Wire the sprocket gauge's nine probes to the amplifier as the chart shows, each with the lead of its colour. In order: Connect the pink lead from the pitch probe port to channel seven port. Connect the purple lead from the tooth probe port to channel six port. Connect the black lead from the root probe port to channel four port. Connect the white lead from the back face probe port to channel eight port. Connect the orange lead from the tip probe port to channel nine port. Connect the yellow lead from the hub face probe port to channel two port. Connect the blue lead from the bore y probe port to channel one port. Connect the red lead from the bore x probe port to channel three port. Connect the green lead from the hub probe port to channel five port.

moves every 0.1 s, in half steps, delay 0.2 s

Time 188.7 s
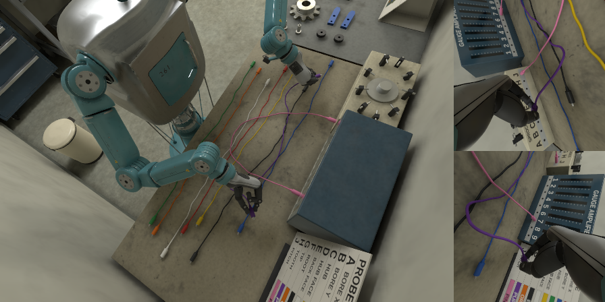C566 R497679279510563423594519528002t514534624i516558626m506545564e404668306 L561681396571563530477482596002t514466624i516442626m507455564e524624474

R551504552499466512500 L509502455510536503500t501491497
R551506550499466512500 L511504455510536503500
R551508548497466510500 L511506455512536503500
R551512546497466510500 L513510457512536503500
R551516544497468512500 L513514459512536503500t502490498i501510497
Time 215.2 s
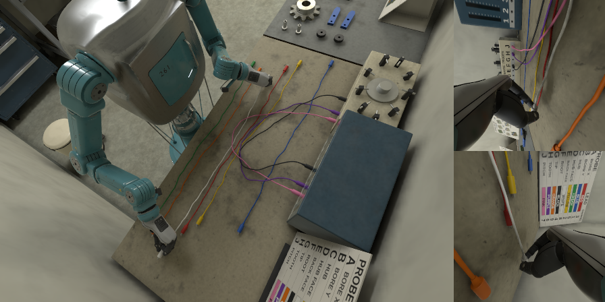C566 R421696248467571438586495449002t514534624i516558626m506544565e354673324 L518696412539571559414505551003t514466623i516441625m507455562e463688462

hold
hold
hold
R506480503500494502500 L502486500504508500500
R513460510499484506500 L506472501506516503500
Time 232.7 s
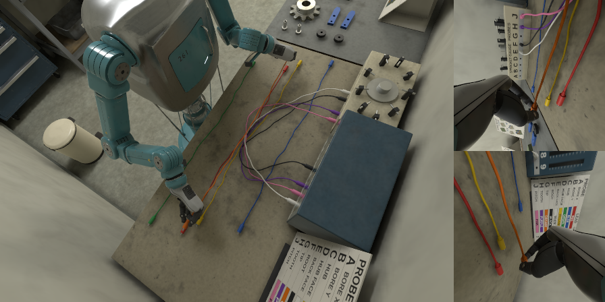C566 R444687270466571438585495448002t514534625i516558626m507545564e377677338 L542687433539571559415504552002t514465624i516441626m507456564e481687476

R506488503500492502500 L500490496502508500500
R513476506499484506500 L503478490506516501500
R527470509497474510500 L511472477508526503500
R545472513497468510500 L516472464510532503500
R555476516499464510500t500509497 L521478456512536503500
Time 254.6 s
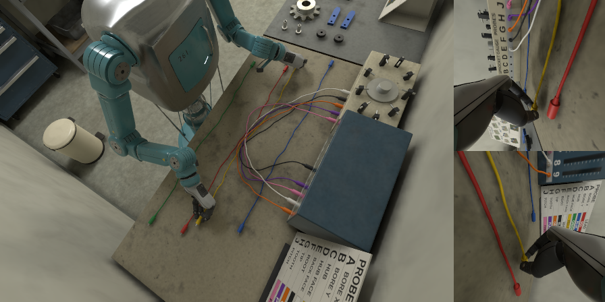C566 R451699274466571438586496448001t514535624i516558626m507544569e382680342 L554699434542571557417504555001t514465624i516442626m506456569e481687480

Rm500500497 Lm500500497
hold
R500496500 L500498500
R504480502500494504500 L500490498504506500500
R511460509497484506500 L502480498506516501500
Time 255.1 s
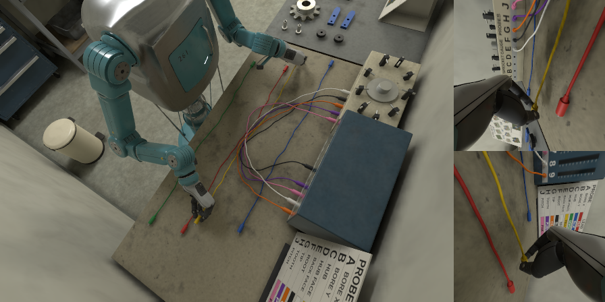C566 R451696274466571438586496448002t514534624i516558626m507544564e382680341 L554696434542571557417504555002t514466625i516442626m506456564e482687479

R531446526497474508500 L505470494508526503500
R552442542497468510500 L509462489510532503500
R567450552499464512500 L516464482512534503500
R574462557499464512500 L521468476512536503500e547484513
R578470559497464512500t501509498i502491497 L523472472512536503500e547482511
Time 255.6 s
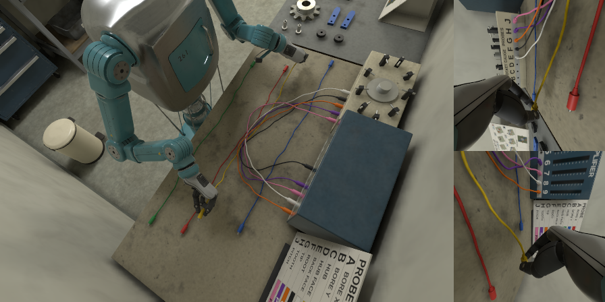C566 R458685279474568432593500464002t514534624i516558626m507544564e383677335 L555690432550568553427499569002t514466625i516442626m506456564e486685482

R578476561497464512500t501508498i502492497 L523478470512536503500e544480507
R578482561499462512500 L526484469510534503500
R580486559499462512500 L528488467510534503500
R580490557499464510500t501510497i501491497m500501499 L530490467510536503500
R582494557499464510500t501509498i500493498 L530492467512536503500t501489497m500499499
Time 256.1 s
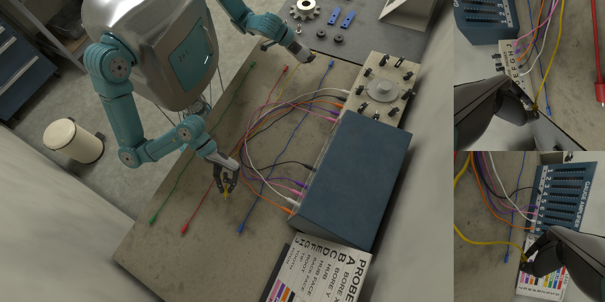C566 R481677296493564423599512501002t514534625i517557626m507544564e402676328 L563682423565564540457488589002t514466625i516442626m506456564e500679484

R582496557497464512500 L530494469512536503500t501488496i502511496
R582498557497462512500t502510497i501491497 L530498467510536503500t501489497i502510497
R582502557499462510500t501509497 L532500467510536503500t501488496i502511496
R582504555499464510500t502510497i502489497 L532502467510536503500t501487496i502513496
R582508555499464510500t502512496i502488496 L532504469512536503500t501485495i502515495
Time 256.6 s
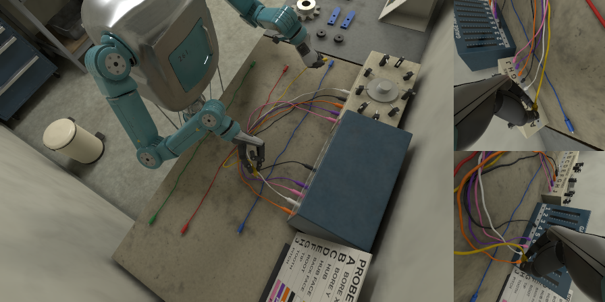C566 R505675311512562422591524533002t514534625i516558626m507545563e420673327 L571681414574563524489477597002t514465625i516442626m506455563e511672484

R583510553499462512500t502514496i502487495 L532508469512536503500t501484494i502516494
R583514552497462512500t502515495i502485494 L532510469510536503500t502482494i503518493
R583518550497464510500t502517494i502484494 L531514471510536503500t502484495i503516494
R583528546499464510500e558480523 L531518473512536503500t502483494i503518493
R582534539499462510500e557470512 L531520475512534503500
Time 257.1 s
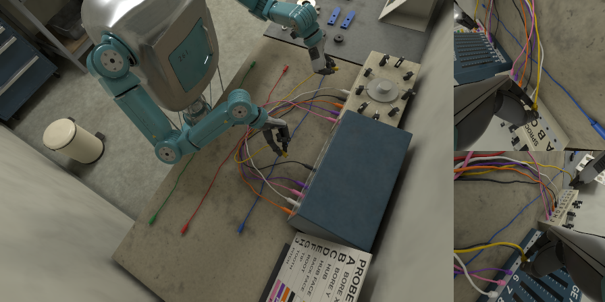C566 R528678326531562428572534561002t514534624i516557625m507545563e437667330 L580683404577563505522467592001t514465624i516442626m506455563e520665482

R574546524499464510500i503484494e546462499 L529526477510532503500t502485495i503515495m500500499
R559556509499470510500 L524530483508530503500t501487496i502514495
R538550498499482506500 L519532488504518500500t501491497i502509497
R521536494 L513530491502506500500i501509497
R507520495t502514496i502486495 L507518495m500500501
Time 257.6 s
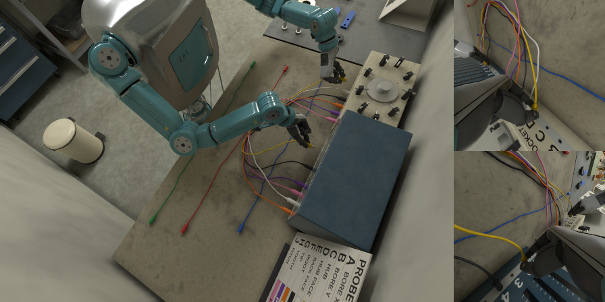C566 R548690333545565439547541578002t514535624i516558626m507545563e449660333 L587690398575566488547460578002t514465624i516442626m506455562e525660476

Rt502509498i501491497
Rt502507498i501492497
hold
R500500498
Ri501493498
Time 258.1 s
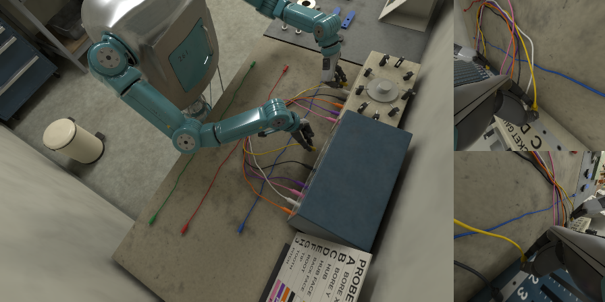C566 R549693333546565439546541579002t514534625i516558626m507545563e449660333 L589693397574566488548460578002t514465624i516441626m506455563e525660475

hold
R506500499500506498500 L506502499500502498500
R513500495500510498500 L512502497498504496500
R515500494498508498500 L515502494498504496500
R511500493 L515500494
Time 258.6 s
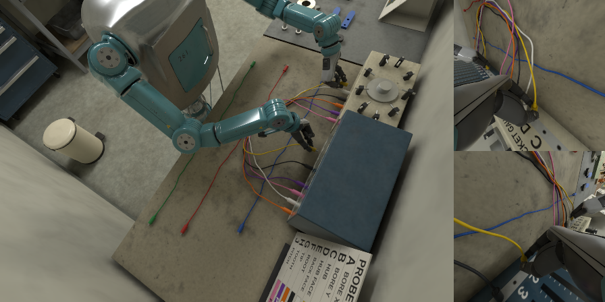C566 R550693332545565438549540578003t514534624i516558626m507545563e450660334 L590693397575565487549459577002t514465624i516441626m506455563e525660475

R509500495500500500500 L509500493
R507500495 L506500497
Rt500509497i501491497 Lt502492498i502510497
Rt500511497i501490497 Lt502490497i502512496
Rt500512496i501488496 Lt502489497i502514496
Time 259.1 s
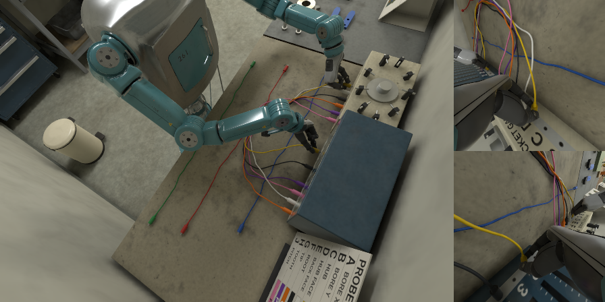C566 R552693331543564437551541576003t515534624i516558626m507545563e452659335 L592693395576564486549459577002t514465624i516441626m506455563e525659473

Rt501514496i502487496 Lt501487496i502515495
Rt501518494i503482493 L504500500t502482494i503519492
R507500493t503528488i505473487m500500501 L508500497t503473489i505528487
R511498489500502498500t504532486i506469484 L513498495498500502500t504468485i506533483
R511498487511502491500t504532485m499500500 L514498498487500507500
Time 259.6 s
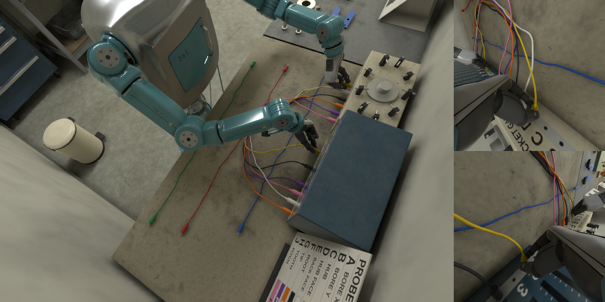C566 R552693331543564437550540576002t514535624i516557626m507545563e452659335 L592693395576564486549459577002t515465624i516442626m506455563e525659473

R510498485522500484500m500500499 L516498500476500513500t504468485
R508498483526500481500 L518500502472500515500m500500499
R508498483528500481500 L516500502470500517500
R508500483528500481500 L516500502470498517500
R506500485528500481500 L516498502470498517500
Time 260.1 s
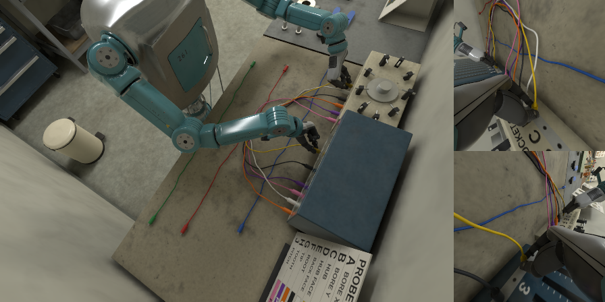C566 R553693330550569448554522581000t515536624i517557626m507545563e448661333 L593693395569568475553477582000t515464624i516442626m506455563e525660474

R504500486528500481500 L514500504470498517500
R505500489526502485500 L512500501474498513500
R507500491504502496500 L510500499496498500500
R509500493481500508500 L509500495515500488500
R509500493481500508500 L509500495515500490500
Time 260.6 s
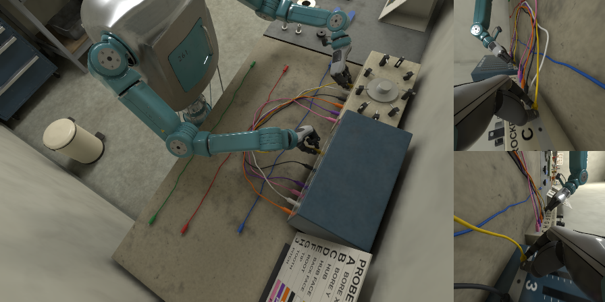C566 R554693329560572465556495583000t515536624i517557626m507545563e444664332 L594693395559570459554504584000t515464624i516442626m506455563e524661474

R507500491492502503500 L508500497507498495500
R507500491
L510500499
Rt502524491i504475489 Lt501476490i504526488
R505500494494500501500t500508497i501491497 L504500498504500496500t500492497i501509497
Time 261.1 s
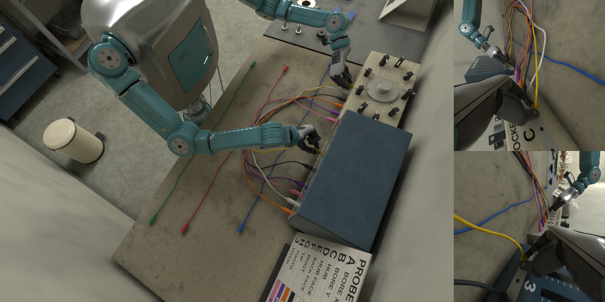C566 R554693329556571458555505583000t515536624i517557626m507545563e445663332 L594693395563569465554494584000t516464624i516442626m506455563e524661474

R502500498491500505500t500499500i500501500 L500500498509498493500t500501500i499500500
R502500498t500499500i500501500 L500500498t500501500i499499500
R502500498496500502500t500499500i500501500 L500500500502500498500t500501500i500498500
Rt500498500i500501500 L500500500t500502500i500498500
Rt500495500i500505499m500500502 Lt499505500i499494499m500500502
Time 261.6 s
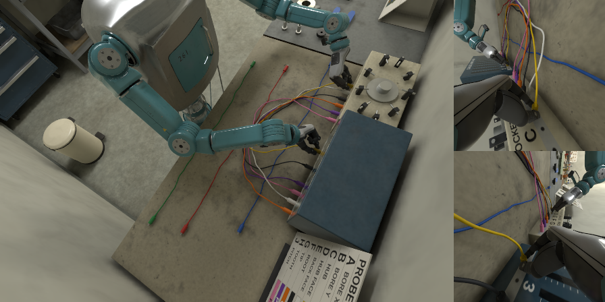C566 R554693329555571455555510583004t515534624i516560626m507545563e446662332 L594693395565569468553489584004t516466624i516440627m506455562e524661475

Rt500494500i499506499 Lt499506500i499494499
Rt500497500m500499507 Lt499503500i499496499m500501507
Ri499502500m500497506 Li499496500m500503506
R498496502m499499507 L498498500m500501507
R489482507i500499500m499500505 L489482505i500496501m500500505
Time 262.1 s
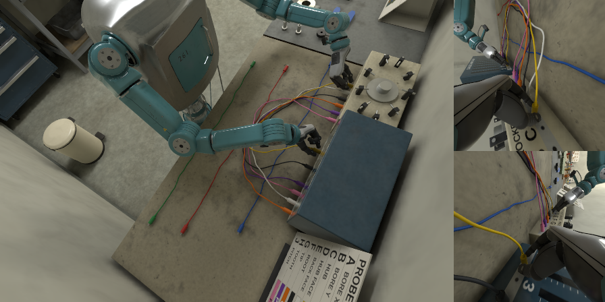C566 R554693329555570454555511583011t515529624i516566625m507544567e446662332 L594693395565569467553489584010t515472624i515437625m507456567e524661475

R477466507500504500500 L479466512500498500500
R462456498500516498500m500500502 L478466516498484500500i500501500m500500502
R451456487502528496500 L480476518498470500500m500500502
R445468470502534496500m500500501 L484482518496464500500
R442478457500536496500 L486486521496462500500
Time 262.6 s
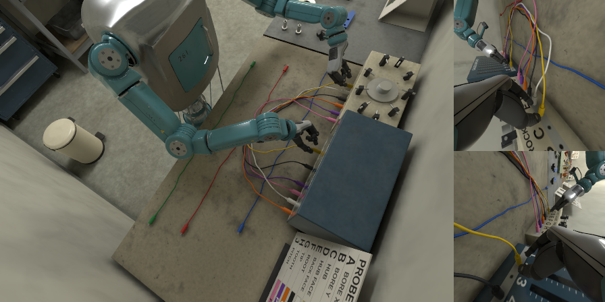C566 R549687330553570452559510580011t515529624i516565625m506543573e442664330 L591687397566569470549490586011t515471624i515433626m507457573e523661479

R443486451500538496500 L487492525496462500500e471528511
R445490452500538496500 L489494527496462500500
R445494450500536498500 L493496527496462500500
R445498448500536498500 L493498525496462500500
R448500446500536496500 L493500525496462500500
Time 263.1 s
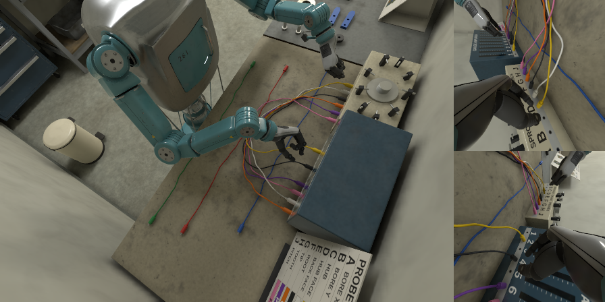C566 R533681318537569438583506556010t515529624i516565625m506543574e431670329 L587684404573568492517493598011t515471624i515435625m507457574e516668484

R448502444500538496500e473518511 L495500528496462500500
R448504444500538498500 L497502528496462500500
R450506446500536498500 L497504528496462500500
R450508442498536496500 L499506528498462500500
R450510442498536496500 L499508528498462500500
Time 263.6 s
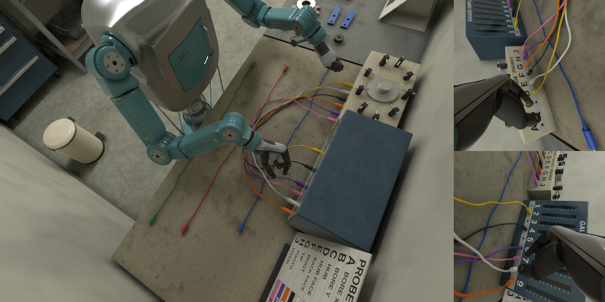C566 R516681302514569429598503522010t515529624i516565625m506543574e421675330 L586684413571568518478497598011t515471624i515435625m507457574e507675481

R452510442500536496500 L501508526496462500500
R452512442500536496500 L501510526496462500500
R452516442500538498500 L503514525498462500500
R454518441500538498500 L504516523498462498500
R456522441500536496500 L506518523496462498500
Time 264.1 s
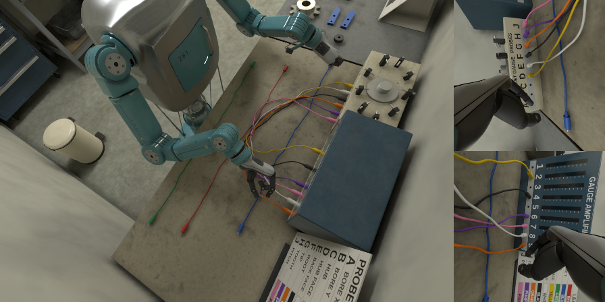C566 R502684286492569428599499488010t515529624i516565625m506543574e417677331 L585686422561569539445501584011t515471624i515435625m507457574e502679473

R458526441500536496500 L506520523496464500500
R462528443500534496500 L506520519498464500500e508496483
R468528448500532498500 L509520513498468500500e519490492
R478522461500524498500 L509516511498476500500e519490496
R487516476500514498500 L503512506498484500500e512492497
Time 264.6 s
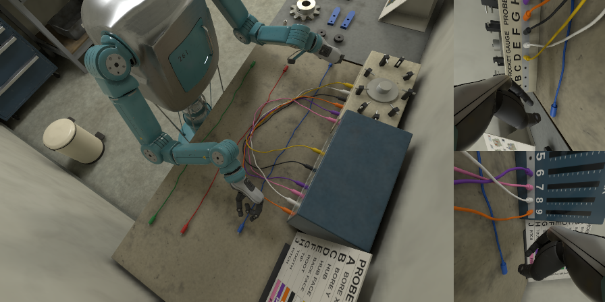C566 R490690271471570435590496456010t515529624i516565625m506543574e417677332 L586692428545570556420503560011t515471624i515435625m507457574e502679468

R493508491500506500500
hold
hold
hold
R500518500 L500518500
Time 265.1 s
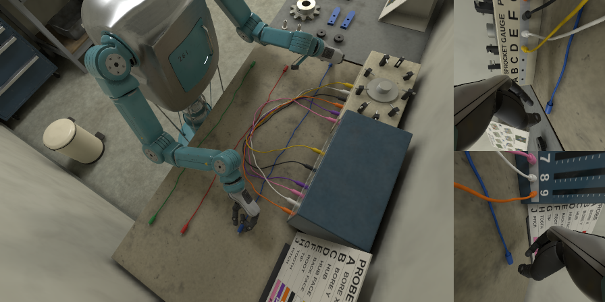C566 R487693266465571438585496447010t515529624i516565625m506543574e417677333 L587694429540570559415504552011t515471624i515435625m507457574e503678467

R498534498500498500500 L500534500
R498542500 L500542500
R500540500 L500538500
R500530500500498500500 L500530500
R500516500 L500518500
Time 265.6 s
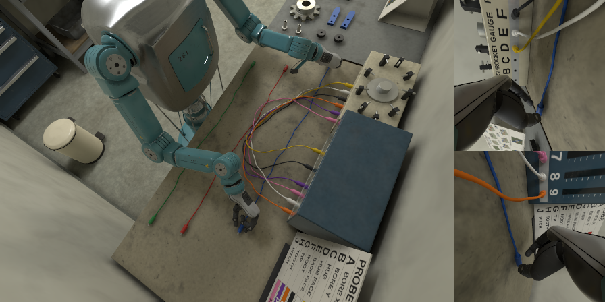C566 R487700266466571438585496448010t515529624i516565625m506543574e416678334 L587700429539570559415504552011t515471624i515435625m507457574e502679468

R500506500
R500506500
Lt503500500
Rt502504500i500495500 Lt503495500i501505500
hold
Ri500495500 Lt502495500i500506500
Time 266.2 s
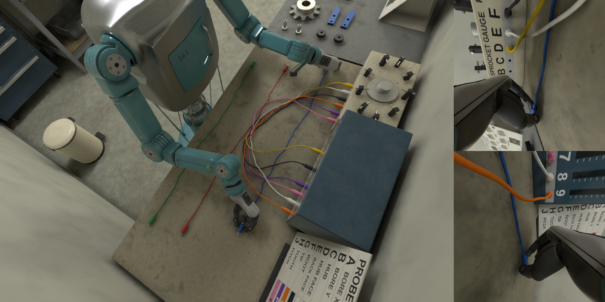C566 R487703266466570438586496449010t513529624i516565625m506543574e416679335 L587703429540570559415504552010t513471624i515435625m507457574e501680468

Rt502504500i501494500 Lt502495500i501507500
Rt502504500i501494500 Lt502495500i501507500
Rt502504500i501493499 Lt502495500i501508499
R498504500500500500500i501492499 Lt502497499i501507498
Rt502503499i501493498 L500508502t502491497i502512496m500500498
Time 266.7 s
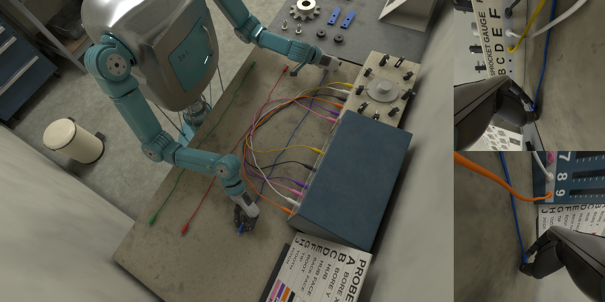C566 R487703266466570437586495449004t514533624i515560626m506543574e416679334 L587703429540570559415505552003t513466625i515440627m507457575e501680468

Rt502509497i502488496m500500498 Lt503486495i503517494m500500497
Rt503515495i503483493m500500497 Lt503484494i503518493m500500497
R500498500t503516494i503483493m500500497 L498500502t503484495i504519493m500500497
R500486500t503516495m500500497 L498488502m500500497
R500472500i503484494m500500497 L500474502i503519493m500500497
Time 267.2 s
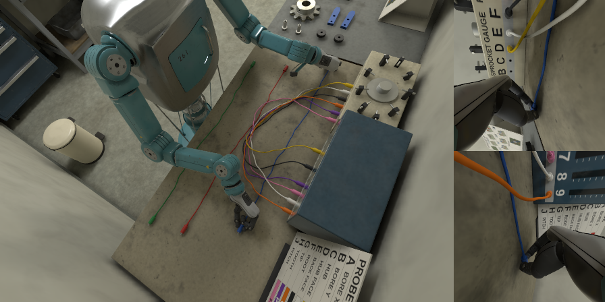C566 R487703266467570437586495449001t514534624i516557626m506543573e415679335 L587703429540570559415505552000t514464624i516441626m507457572e501680468

R500462500t502511497i502489496m500500497 L500464500t502487496i500516494m500500497
R500468500t501508498i501493498m500500497 L500470500t502491497i499511496m500500497
Rm500500497 L500484500t502492498i501509497m500500497
R500496500m500500497 Lm500500497
Rm500500497
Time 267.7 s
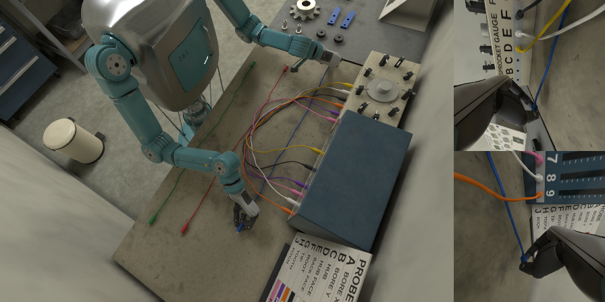C566 R487696266467570437586495449002t514533624i516557626m506544568e416678333 L587697429540571559415504552001t514466624i516442626m507456567e502679468

Lm500499498
hold
R502492502500496502500 L500498500500504500500
R503474506500490504500 L500492500504512500500
R512456519499480506500 L500486502506520503500
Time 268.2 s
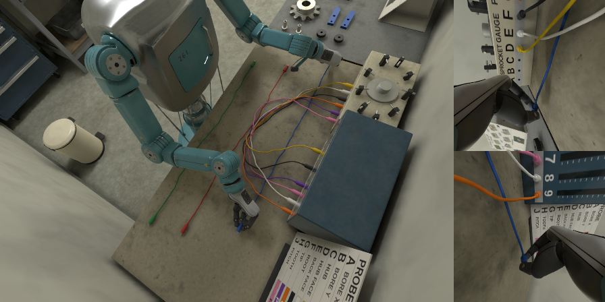C566 R487695267467570437586496450002t514534624i516557626m506544565e416678333 L587696429540570558415504553002t515466625i516442626m507455564e502679468

R526446539499470508500 L498482500510530503500
R538448555497466512500 L498478498512534503500
R543458565497464512500 L498478498512536503500
R547468570499464512500 L500478496510536503500
R549474570499464512500 L501478494512536503500
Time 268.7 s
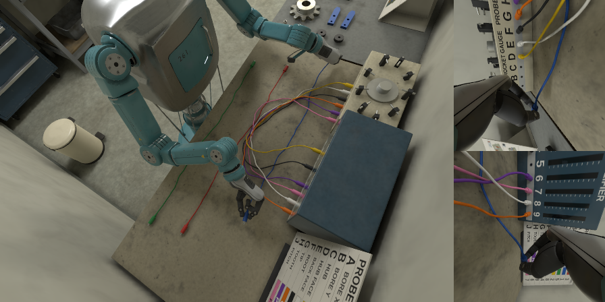C566 R495683277479567428597503474002t514534624i516557626m506544565e417676330 L587691428554567552433497574002t515466625i516442626m507455564e505678476

R551480570499464512500 L501478492512536503500
R552486572499464512500 L503480488511536505500
R552488572497464512500 L505484489511536505500
R553490570497464512500 L506486487510536503500
R553494570499464512500 L506488483510536503500
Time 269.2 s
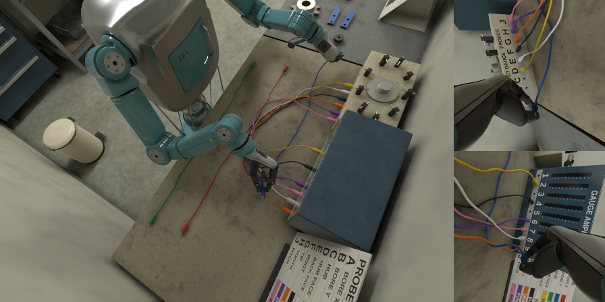C566 R508678295495564423599513504002t514534624i516557626m506544564e422674330 L588686426566564540458486590002t515466625i516442626m507455564e509674483

R553498570499464512500 L508492483512536503500
R555500570499464512500 L510496483512536503500
R555502570499464512500 L508500483509536505500
R555504568499464510500 L510502481509536505500
R555508567499464510500 L512504481512536503500
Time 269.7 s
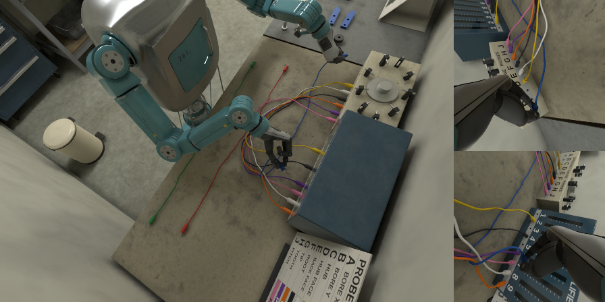C566 R523677314514562423590525536002t514534624i516557626m506544564e432671332 L590683421575562523491476597002t515466625i516442626m507455564e516667488

R557510567499464512500t502510497i502491497m500501499e541470496 L512508483512536503500
R559514565499464512500t502512496i502489496e542458485 L512510485512536503500
R558520561499464512500t502513496i502488496e544458489 L511512487512536503500
R558528557499464512500t502515495i502486495m500500499e543468509 L511512489510538503500t500490497i501508498
R557536545499464510500t502516495i502485495 L513516491510536503500
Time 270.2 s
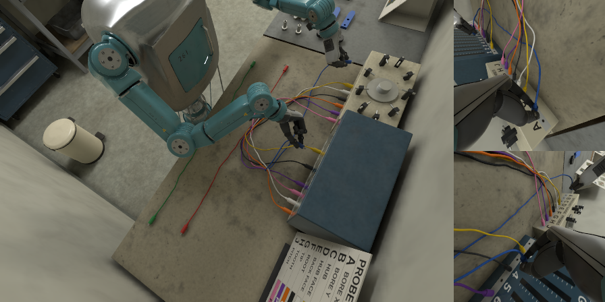C566 R539680332532563430570535563002t514534624i516557626m506545564e444664332 L593685415577563504524466591002t515466625i516442626m507455564e522661489

R553548528499466510500t503517494i502484494 L513520493510532503500
R541550511499476508500 L513524491508524503500
R526540499 L513526491
R513524495 L509522495
R504510496t504511497i502489496 L504512498
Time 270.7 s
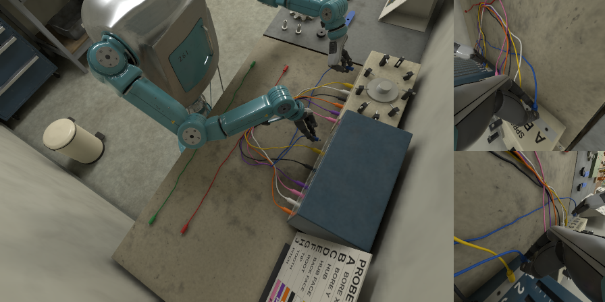C566 R554692340544566439547541578002t513534624i516557626m506545563e455657337 L597692412574566488548460578002t514465624i516441627m507455564e526656485

Rt503507498i501493498
Rt503508498 L500500500
R498500500
hold
hold
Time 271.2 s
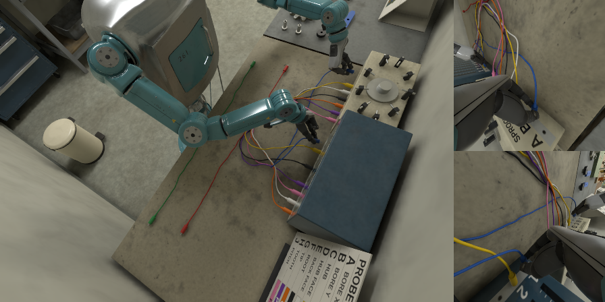C566 R554693339544566439547541578003t514533624i516557626m506545563e455657337 L597693412574566488548460578002t514465624i516441627m507455564e526657484

R508502499502510504500 L506502499500504498500
R514502498505518507500 L513502495498506496500
R517500496504514504500 L515502494
R513500493502506502500 L513500493
R509498493 L509498493
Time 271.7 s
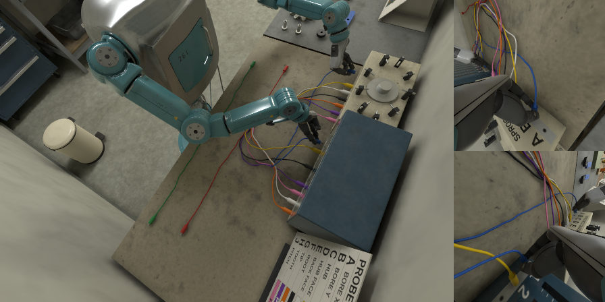C566 R556694339536569437552541575003t514533624i516557626m506545563e458655340 L600693411575565486549459577002t514465624i516441627m507455564e527656483

R507500495 L507500495
Rt502510497 L504500498
Rt502512497i501491497 Lt501490497i502511496
Rt502513496i502489496 Lt501488496i502513495m500500499
Rt502515495i502488495 Lt501487496i502514495
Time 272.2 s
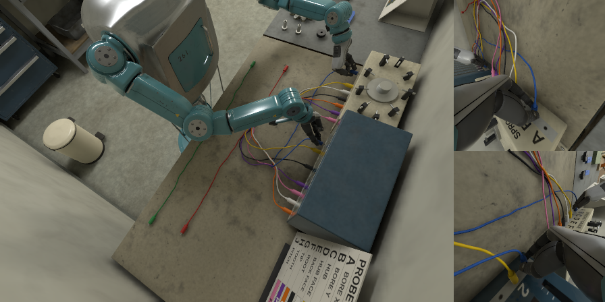C566 R557693338536569437553541575002t515533624i516557626m506545563e460653341 L601693410575565486549459577002t514465624i516442626m507455564e527656481

Rt502519493i503484493 L504502498
R507500495500502500500t504529488i505474488m500500501 L508502497498502498500t501484494i503517494
R511500491502504498500t505532485i506470485 L511500495496502498500t502479492i504521492
R513498489511502493500m500501500 L514498498487500505500t502476491i504524490
R512498485522500486500t504532485 L514498498477500511500t502474489i502527487
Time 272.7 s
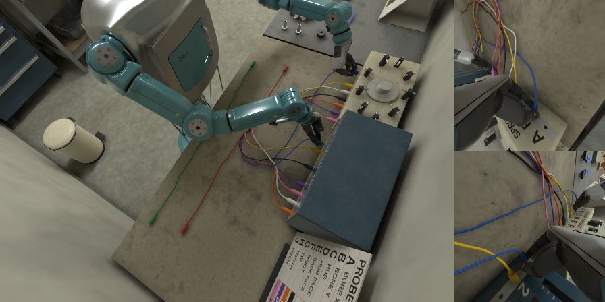C566 R558693338535569437554540574001t515534624i516556626m506545564e460653341 L602693410576564484550460577001t515464624i519442626m507455563e527656481

R508498483528500481500m500500499 L514500498470500515500t503472487i500530485
R508498483528500481500 L516500498470500517500t505469485i504533482
R508498483528500481500 L516500498470500517500
R508500483528500481500 L514498500470500517500i506533483
R508500483529502479500 L512498499470498517500
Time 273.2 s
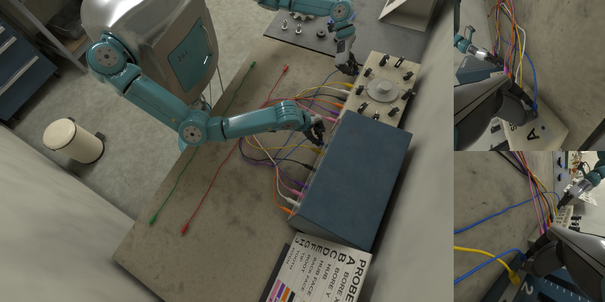C566 R558693337545577455557513581001t516535624i516556626m506545563e455657337 L603693410566568468554487583000t514463624i516442626m507455563e527657480

R508500485524502483500 L512500499472498513500
R509502489502500496500 L510500497494500501500
R511502493483500508500 L509500493517500488500
R511502493483502508500 L509500493517498488500
R509500493492502503500
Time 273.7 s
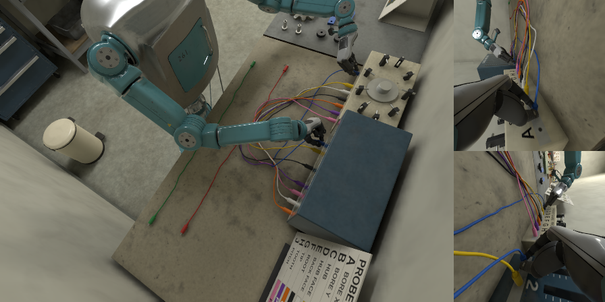C566 R559693336550578463558502582001t516535624i516556626m506545563e453659336 L603693409562569462554498584000t515463624i516442626m507455563e527657479

hold
hold
R504500496494500501500t501517494i503484494 L506500499504500496500t502484494i503518493
R502500500492500503500t500501500i500499500 L500500498509500493500t501500500i500501500
R502500500494502503500t500499500i499501500 Lt500501500i500499500
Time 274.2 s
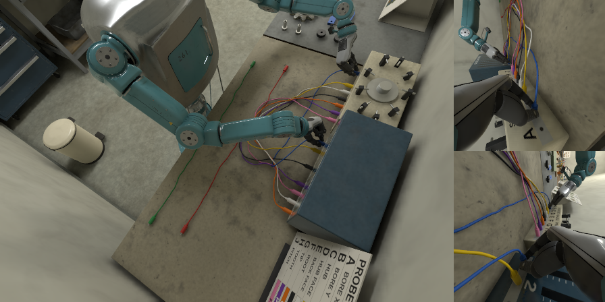C566 R559693336549578460558506581001t515535624i516556626m506545563e453658336 L603693409564568464554494584000t515463624i516442626m507455563e527657480

Rt500499500i499501500 Lt500501500i500498500
Rt500499499i499502499 Lt500501499i500498499
Rt500498499i500502499 Lt500502500i500498500
Rt500494500i499507499m500499504 Lt499507500i499494499m500500503
Rt500495501 Li499495499m500501504
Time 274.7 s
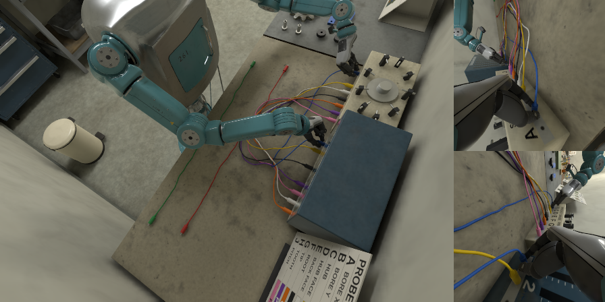C566 R559693336547577456558510581005t515532624i516559626m506545563e454658337 L603693409566568467554489584004t515466624i516439626m507455563e527657481

Rt500498501i499504500m500499508 Lt500503500i499497499m499501508
R498498502m500500505 L498498502i499500500
R489482507m500500504 L489482507i500501500
R475464509t500501500m500500502 L481468512500498500500m500500502
R450450500498512498500i500499500m500500502 L470464515500486500500m500500502
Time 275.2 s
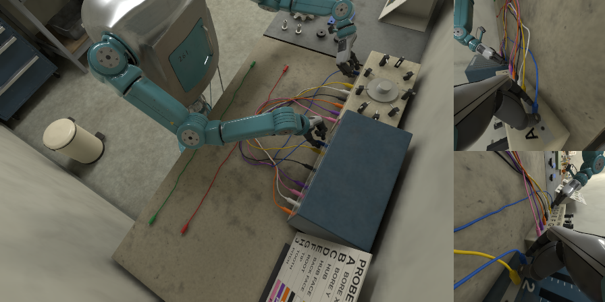C566 R558691337547577456558510581011t515528625i515566625m507544570e453658336 L602692410566568467554489584011t515471624i515434625m506457571e526657482

R425448486498526498500m500500502e444526464 L462468516498474500500m500500502
R410458474498532498500m500500502e434528462 L454474515496468502500m500500502
R403472465498534496500m500500502 L450482513496466502500m500500502
R402484457498534496500 L450488513496466500500
R403488453498534498500 L450490513496466500500
